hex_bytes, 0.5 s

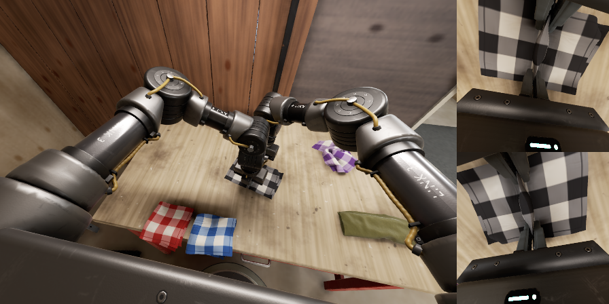R 128 608 428, -7 99 -16, -88 1 48, 6. L 85 607 349, 8 99 14, 88 0 -48, 4. Base. Camera 1448, 0 77 64, 100 0 0

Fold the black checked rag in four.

8197FD77B7EB80E7FBFDC81380177C800800800FFF800800800
